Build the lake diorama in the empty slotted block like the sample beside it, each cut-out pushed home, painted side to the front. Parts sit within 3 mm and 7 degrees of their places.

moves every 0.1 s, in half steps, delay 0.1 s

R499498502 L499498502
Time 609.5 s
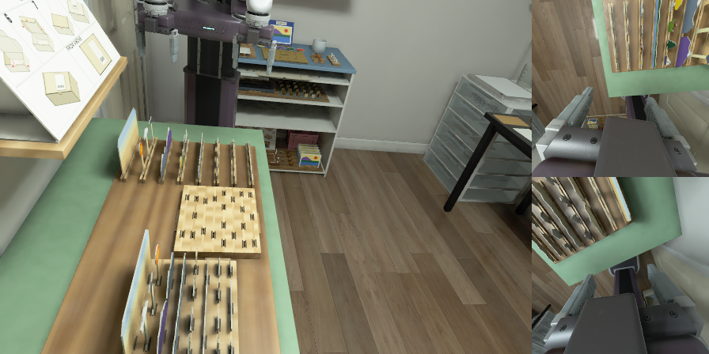C535 R427599535500600500402500518094e415482569 L501592520500600500402500519094e497478559

R499498502
B499501499
B498503497
L499498504 B498504496
B498505495
B497507494
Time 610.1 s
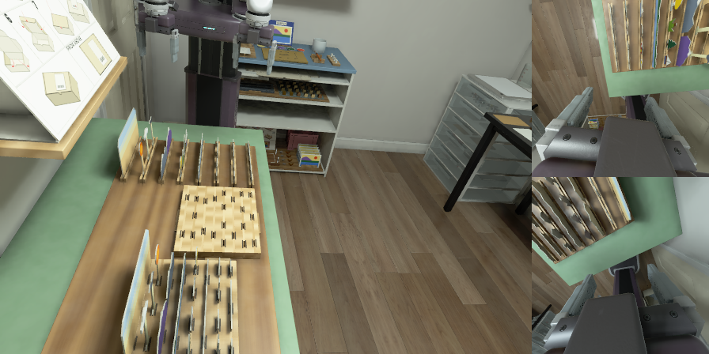C535 R427599535500600500402500519094e416482570 L501592520500600500402500520094e498478559

B496508493
B495508493
B495509492
B495510491
B495510491
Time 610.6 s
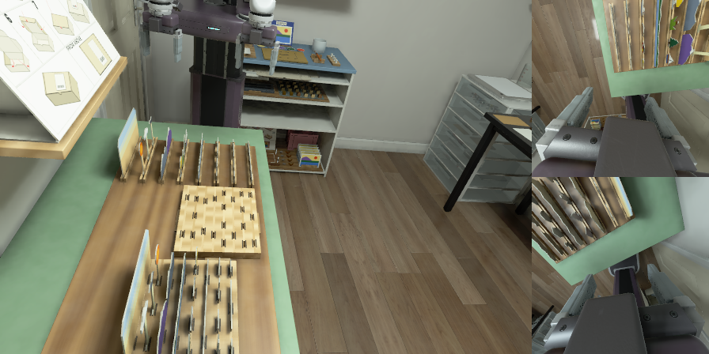C535 R430599537500600501402500522094e419482572 L503592520500600500403500522094e500478559

B495509492
B495509492
B495509492
B496508492
B496507493
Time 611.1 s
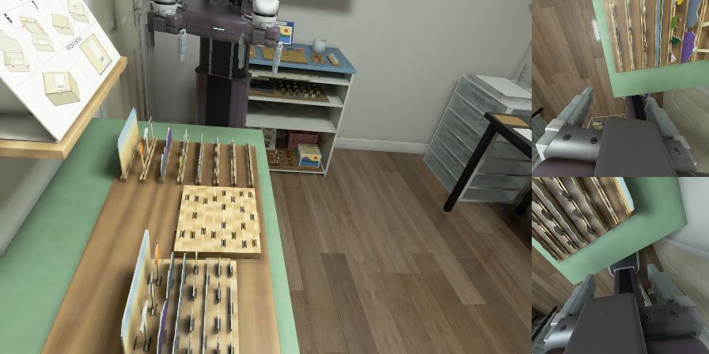C535 R433599540500600501403499525094e424482575 L506592520500600500403500525094e504478559

B497507494
B497506495
B498504496
B498503497
hold
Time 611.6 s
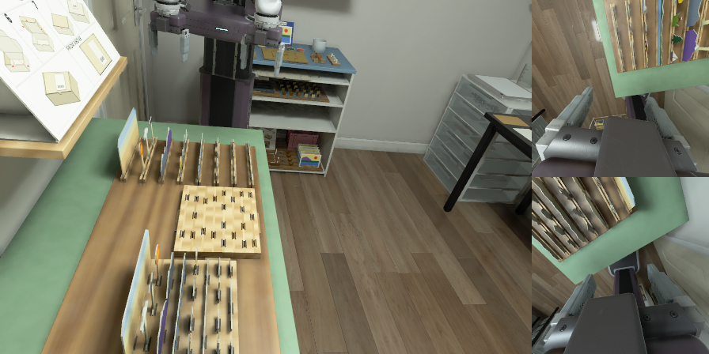C535 R435599541500600501404499527094e425482576 L507592520500600500404500527094e506478559

hold
hold
hold
hold
hold
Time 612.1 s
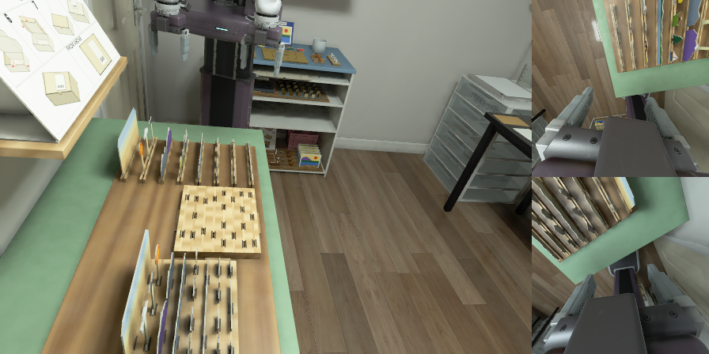C535 R434599541500600501404499527094e426482576 L507592520500600500404500527094e506478559

hold
hold
hold
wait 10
B495499500
B483497499
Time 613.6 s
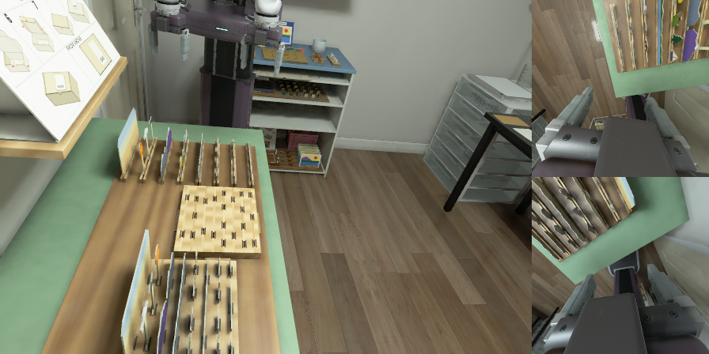C535 R434599541500600501404499527094e426482576 L507592520500600500404500527094e506478559

B466494499
B453492498
B447491498
B448491498
B456492498
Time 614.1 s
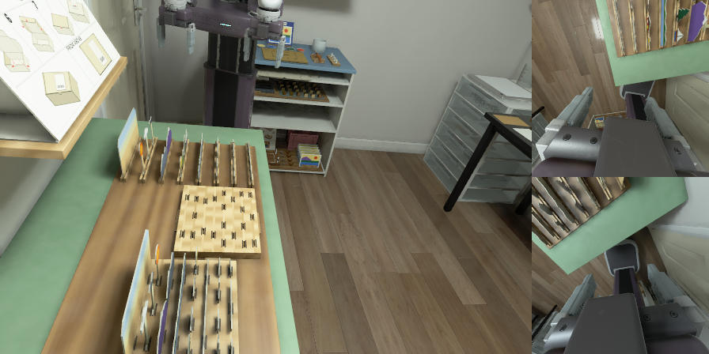C535 R436598563500600500404500527094e427481595 L509592542500600500404500528094e508478578

B471495498
B488498499
B497504497
B498511492
B495520485
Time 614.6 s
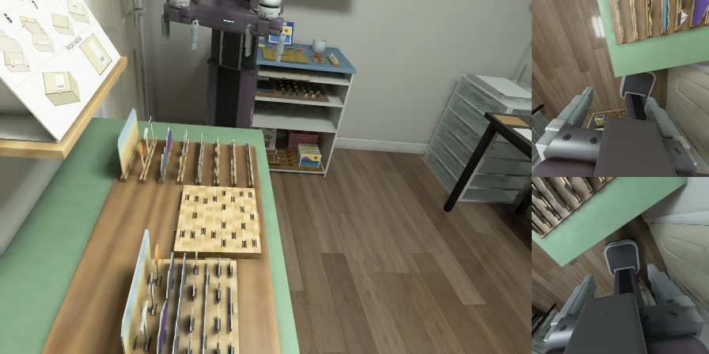C535 R437599571500600501404500529094e430482608 L509593549500600501404500529094e510478589

B492528479
B489535473
B487542468
B485548463
B484554459
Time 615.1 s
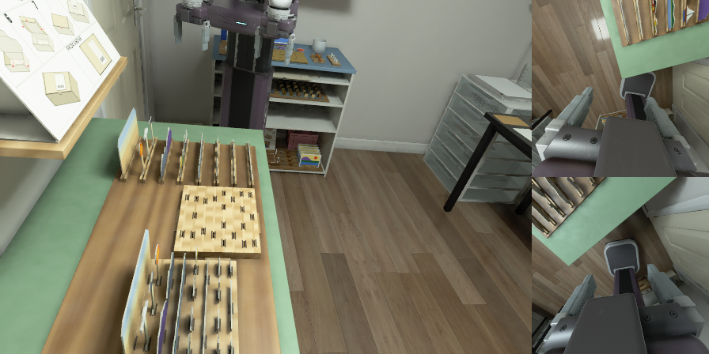C535 R449598576500600500408500538094e445482612 L519592547500600500408500539094e523478585

B483559454
B482563451
B481567449
B481569447
B480571445
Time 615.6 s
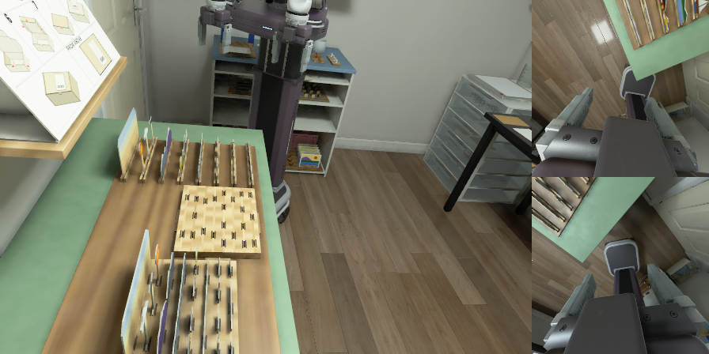C535 R468599578500600500415500552094e466482614 L532592539500600500415500553094e540478577

B480572445
B480573445
B481571446
B481569447
B481566449
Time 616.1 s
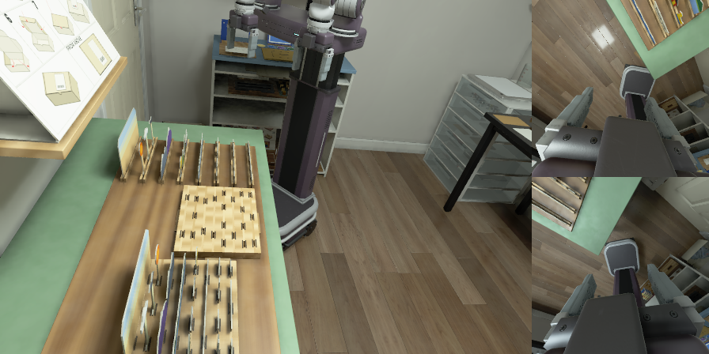C535 R492599577500600501427499568094e497482613 L547592526500600500427500568094e562478562

B482562452
B484557456
B485552460
B486546464
B488540469
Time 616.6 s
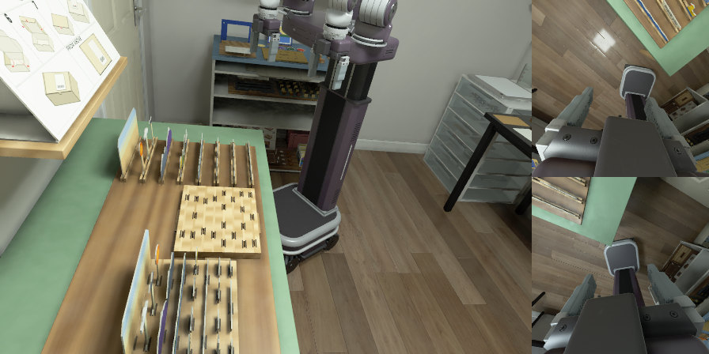C535 R511599573500600501439499579094e522482607 L556592513500600501439500579094e578478546

B490533475
B492525481
B494517487
B497509493
B500504497
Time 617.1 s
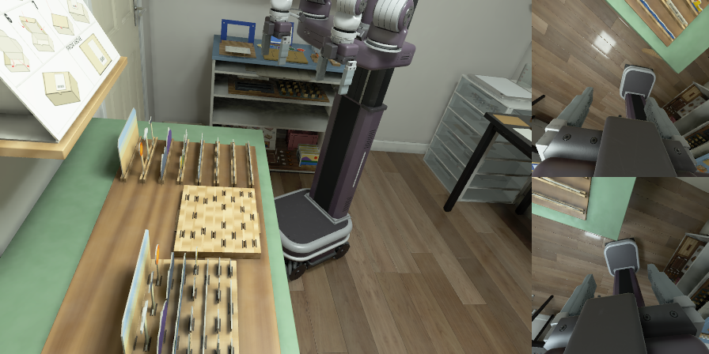C535 R519599570500600501445499583094e535482603 L560592507500600501445500584094e585478537

B503505497
B505511495
B507518492
B509524490
B512531487
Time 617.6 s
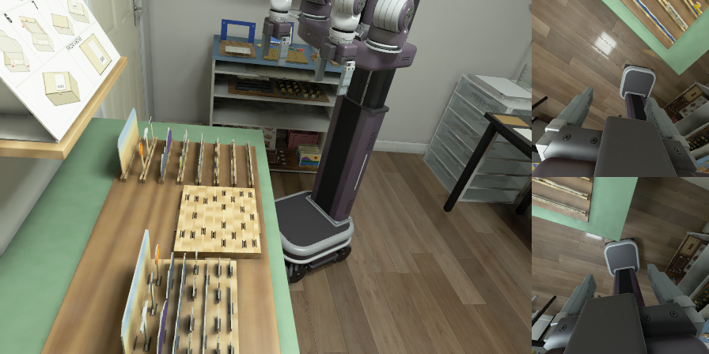C535 R519599566500600500446500584094e536482599 L559592503500600500447500585094e585478532

B515536484
B517541481
B519546479
B522551477
B524554476
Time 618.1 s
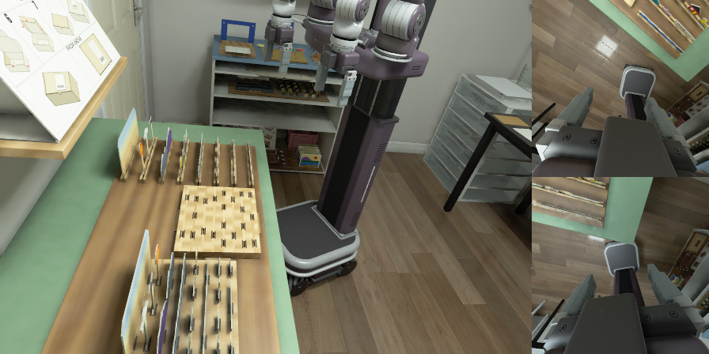C535 R520599547500600500453500588094e540482577 L555592480500600500453500588094e583478507

B525558474
B526562473
B528565471
B529567470
B529568469
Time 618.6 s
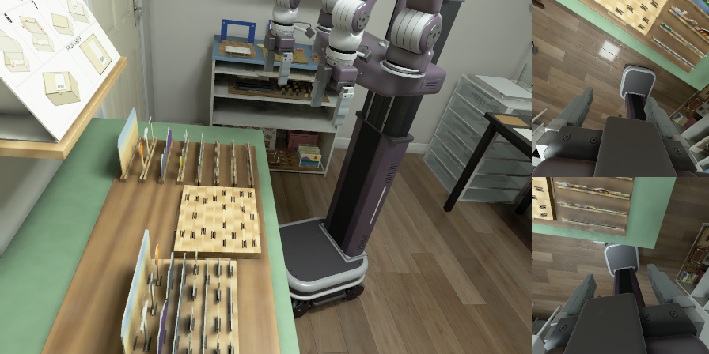C535 R520599522500600501461500592094e541482554 L549592453500600500461500592094e579478481

B530569469
B530570468
B530571468
B530570468
B530569469
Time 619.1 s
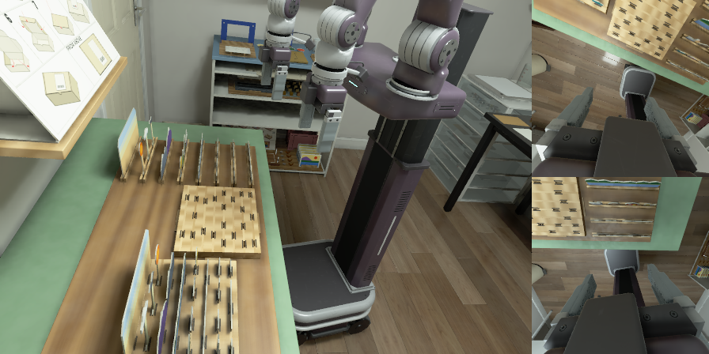C535 R516599492500600501471500596094e541482522 L537592420500600500472500596094e571478445

B529567470
B528565471
B527562472
B525559474
B524556475
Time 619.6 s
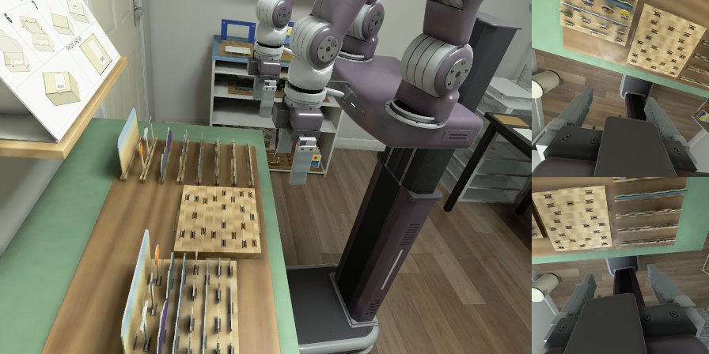C535 R508599463500600501483499598094e536482486 L520592388500600500483500599094e556478406

B522552477
B520547479
B517542481
B515536484
B513531486
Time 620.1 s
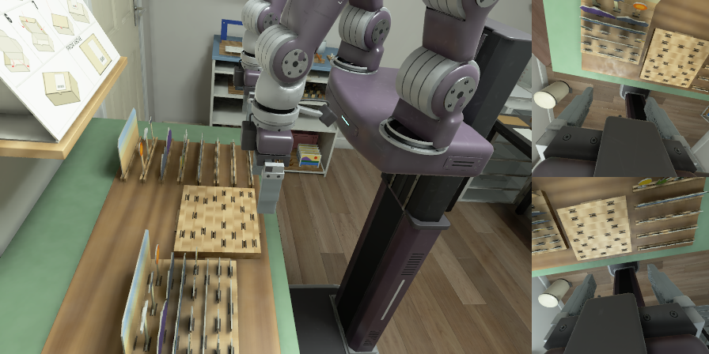C535 R502599445500600501489499599094e532482469 L509593370500600501490500599094e547478387

B511525489
B508519491
B505513494
B502507497
hold
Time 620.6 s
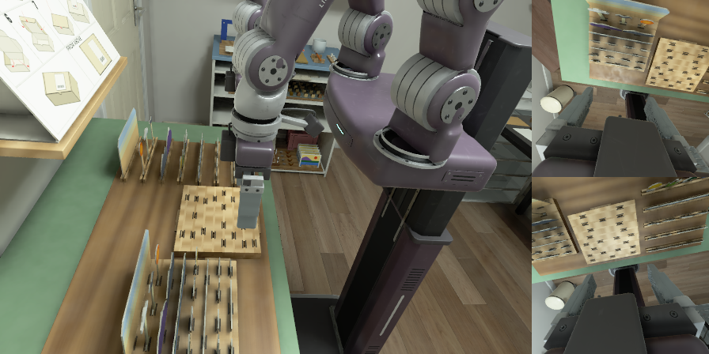C535 R498599437501600501493499600094e529482458 L503593362500600500493500600094e540478377

hold
hold
hold
hold
hold
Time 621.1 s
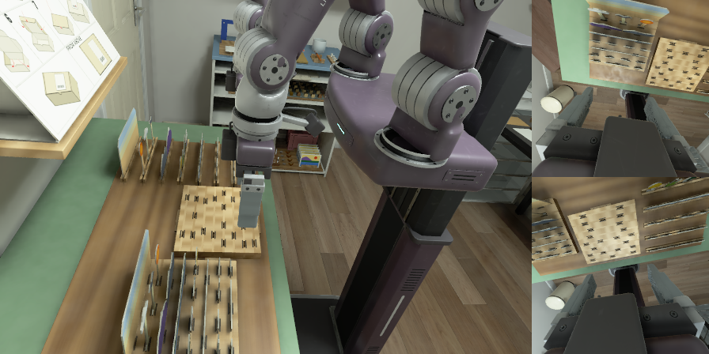C535 R498599438500600500493500600094e529482458 L503592363500600500493500600094e540478376

hold
hold
hold
hold
R503492521499498504500 L504494498499502504500
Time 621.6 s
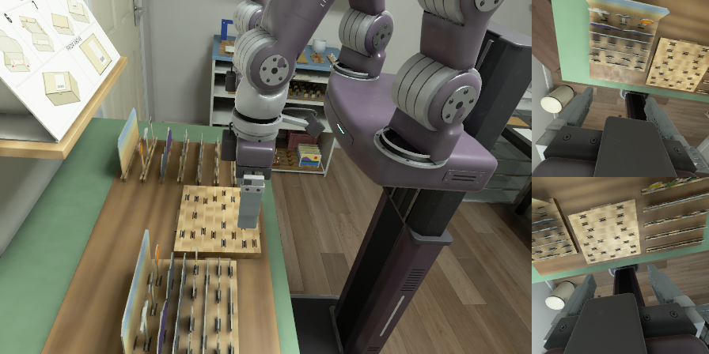C535 R499599437500600501493499600094e529482457 L504592362500600500493500600094e540478376

R505484544497496508500 L508488495499504509500
R509472570496492514500 L514480493501506513500
R511466589496490517500 L518474490501508517500
R512464599497488519500 L519470489500510519500
R511462600497488519500e562470567 L518472488500510519500
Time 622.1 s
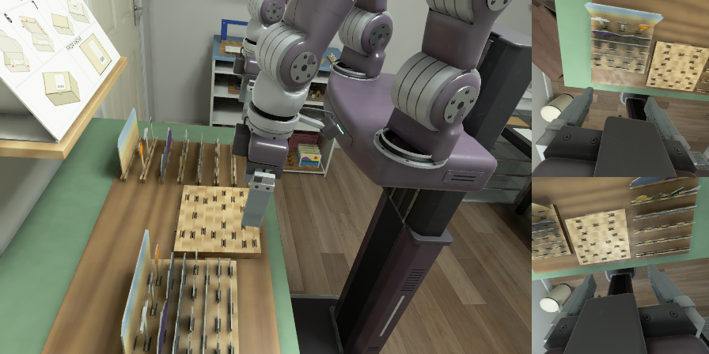C535 R500593452490599497487502599094e535476467 L506588360490599501498499600094e547475376

R509462599500490519500e575480564 L516472487500510519500e528496504
R509464599500490519500e547492533 L516474487501510517500e545488508
R509464599500488519500 L518474488501510517500
R511464603498488518500 L518474488500510519500
R511466603498490518500 L519472489500510519500e536490511
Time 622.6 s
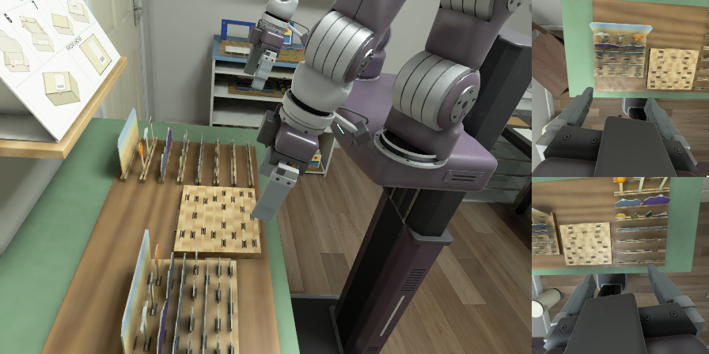C535 R501583477474596491475502597094e551469482 L510582357473596504508498600094e559472379

R513466601500490519500e542508506 L519472489500510519500e529488510
R510466598500490519500e537502502 L517474485501510517500e525490509
R506466593498490518500e519500503 L513476487501510517500e523492508
R505472577498492513500e505500508 L511480490500508514500
R505478558501494510500e494496513 L507484493501506510500
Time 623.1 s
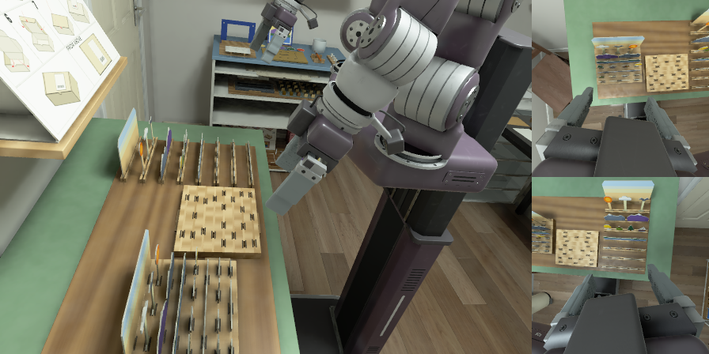C535 R504574502460590484466501594094e565470485 L514575354457590507516500599094e568470381

R503488533501496506500 L505492496
hold
L501500498500500500500
hold
hold
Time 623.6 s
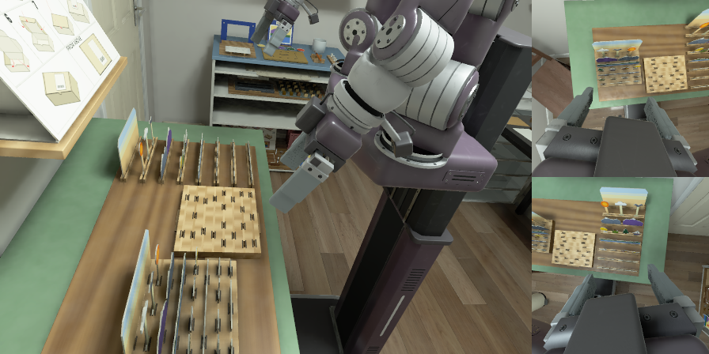C535 R504572507457589483464500593094e564469486 L515573353455589508518500598094e569470382

hold
R501506503 L499504502
R502516501e499516502 L499516502e502516501
R500528500e501532498 L500528500e502532504
R500540500e502544497 L502540501e502544504
R500548500e498548503 L501548498e498546499
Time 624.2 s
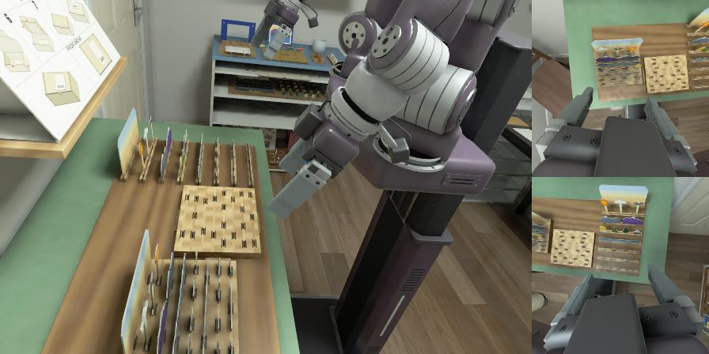C535 R505575507457589484464500593094e564472486 L515577353455589508518500598094e569473382

R500558500e493552507 L500558500e494550494
R500556500e495550504 L500556500e496550495
R500548500e500548500 L500548500e500548500
R500546500e500548500 L500546500e502546501
R500546500e500548500 L502546501e500546500
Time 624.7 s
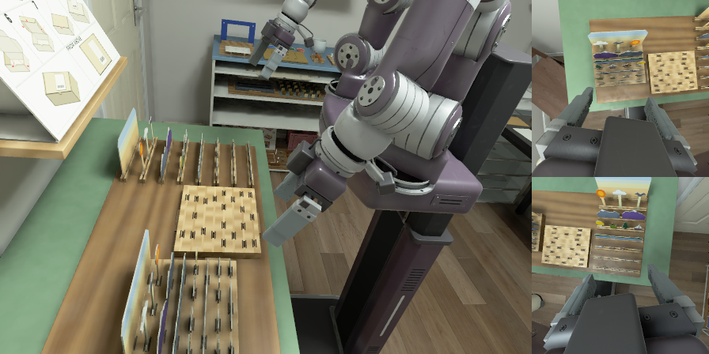C535 R504589507457589484464500593094e563485487 L515590353455589508518500598094e568486381

R500544500e500546500 L502546501e502546501
R500542500e501546498 L500544500e502546501
R502546501e500548500 L500546500e500546500
R500548500e500548500 L500546500e500546500
R500546500e500548500 L500546500e502546501
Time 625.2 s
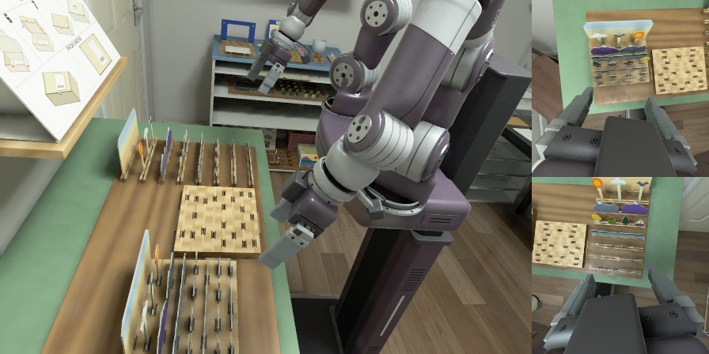C535 R504601507457589484464500593094e563497487 L515602353455589508518500598094e568498381

R500546500e500546500 L500546500e502546501
R502546501e500546500 L502546501e502546501
R500544500e501546498 L500544500e502546501
R500536500e506544494 L500536500e506544506
R500526500e508536491 L500526500e506534509
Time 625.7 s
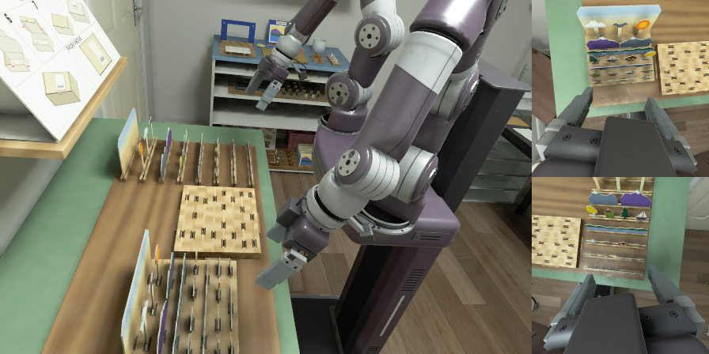C535 R504614508457589484464500593094e563510487 L515615353455589508518500598094e568510381

Re506520494 L500512500e504518505
R500504500
R500500500 L500500500
hold
hold
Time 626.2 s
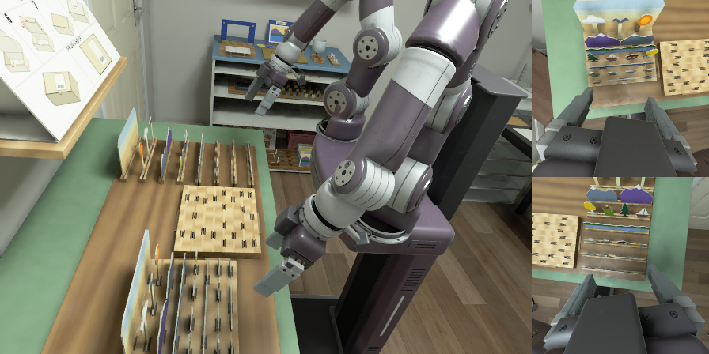C535 R504617507457589484464500593094e564514486 L515618353455589508518500598094e569515382

R501500498500500500460
R501504496501496498460
R500508493504490498460
R501512491504484498476e487500508
R503516488505482496500e485498509
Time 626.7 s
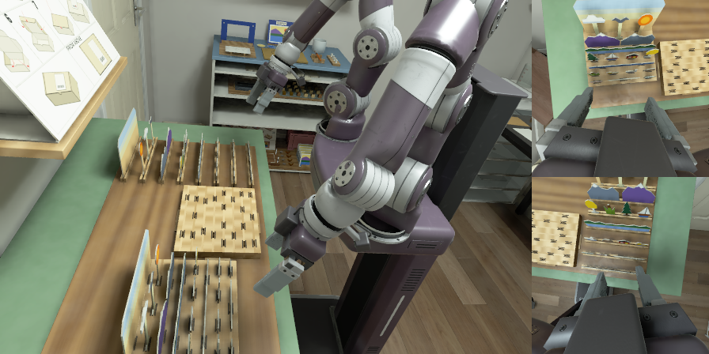C535 R504618507458589483461499592046e564514487 L515618353455589508518500598094e569515382

R503518485508480495500e483500511
R503520485509476494500
R503524485509472494500
R503528485509470494500
R503530485512468493500
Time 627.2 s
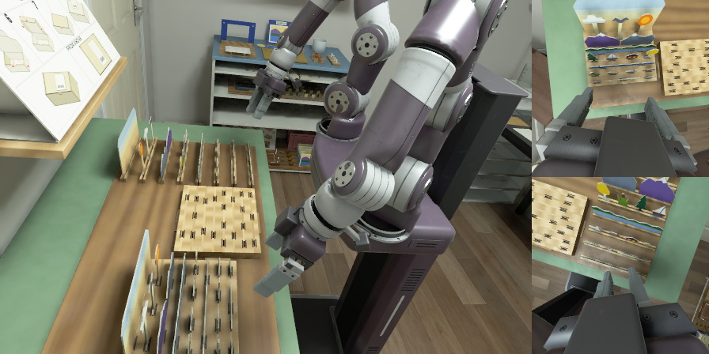C535 R505623503466592482443495582030e559515489 L515618353455589508518500598094e569514382

R503532485512466493500
R503534488512466493500
R505534489510466492500
R504534491512466493500
R504534491512464493500
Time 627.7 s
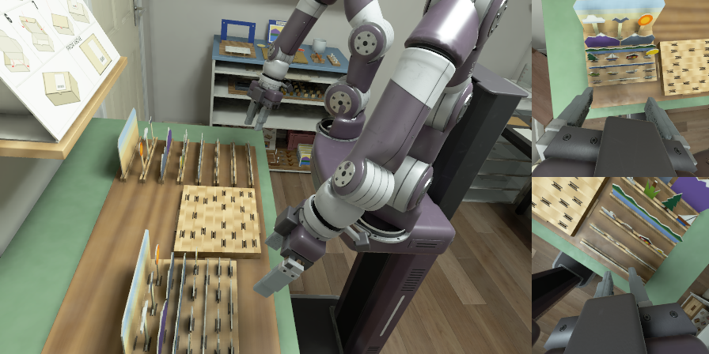C535 R506632500477596482421493561030e551517492 L515618353455589508518500598094e569514382

R503534492512464493500
R504534493513466492500
R503536495513466492500
R502534497512466493500
R504536498512466493500
